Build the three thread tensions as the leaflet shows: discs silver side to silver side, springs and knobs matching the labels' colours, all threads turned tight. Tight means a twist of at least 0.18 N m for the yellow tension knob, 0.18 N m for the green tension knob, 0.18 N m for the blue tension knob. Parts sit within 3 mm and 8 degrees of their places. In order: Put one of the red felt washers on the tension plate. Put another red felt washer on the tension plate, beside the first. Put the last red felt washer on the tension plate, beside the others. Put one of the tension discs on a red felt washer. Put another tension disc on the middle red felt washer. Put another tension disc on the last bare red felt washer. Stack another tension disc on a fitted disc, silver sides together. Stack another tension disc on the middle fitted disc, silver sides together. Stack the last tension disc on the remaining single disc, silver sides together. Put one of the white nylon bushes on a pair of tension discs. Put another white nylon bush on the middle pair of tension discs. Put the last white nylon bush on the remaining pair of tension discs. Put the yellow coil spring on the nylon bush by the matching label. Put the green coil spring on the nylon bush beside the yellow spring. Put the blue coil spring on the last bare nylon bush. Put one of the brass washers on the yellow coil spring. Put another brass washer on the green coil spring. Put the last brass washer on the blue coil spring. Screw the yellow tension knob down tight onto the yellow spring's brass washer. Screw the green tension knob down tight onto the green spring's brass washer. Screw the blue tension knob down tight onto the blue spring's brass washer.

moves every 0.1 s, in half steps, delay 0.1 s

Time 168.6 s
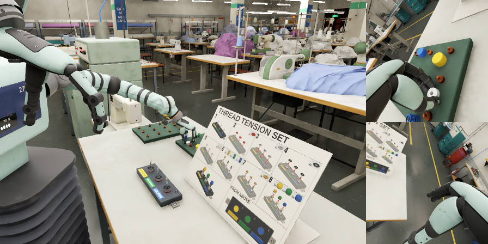C522 R460529323500600500599500484081t513490603i518589604m503590605e378511288 L506628508503600500400503507014t513476604i520450605m505449605e415566538

L497474499
L497462499t500492498
L492446488500504500500
L480432470500512500500
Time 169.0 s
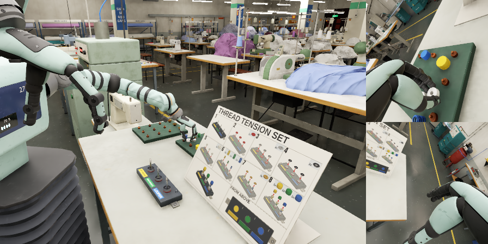C522 R461529323500600500599500484081t513490603i518589604m503590605e378511288 L505621507503600500400503507014t513476604i520450606m505449605e414561539

L465434449500516500500
L453454431499518503500
L446474421499520503500
L445486416500520500500
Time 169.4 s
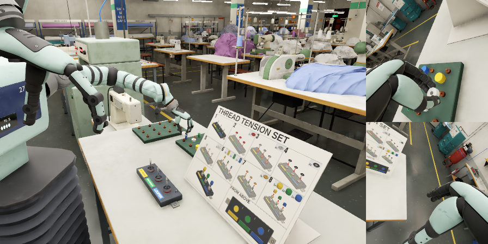C522 R460529323500600500599500484081t513490603i518589604m503590605e378511288 L498610495503600500402503519014t513476604i520450606m505449605e413555542

L444494415500518500500
L442498416498518501500
L442498416498520501500
L442498416498520501500
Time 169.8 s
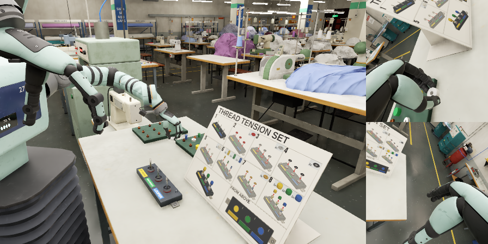C522 R461529323500600500599500484081t513490603i518589604m503590605e378511288 L486609477503600500406503533014t513476604i520450606m505449605e414558540

L444498415498520501500
L445500416498520501500
L449500426498514501500
L458502439500508500500
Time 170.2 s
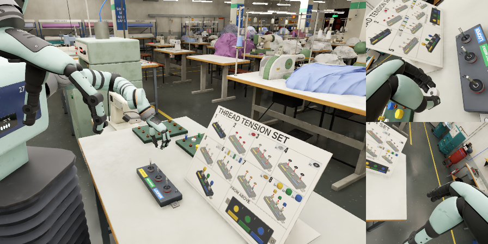C522 R461529323500600500599500484081t513490603i518589604m503590605e378511288 L474610458503600499411503546014t513476604i520450606m505449605e419566535

L471504457
L481506476
L489506488498500501500
L495502496
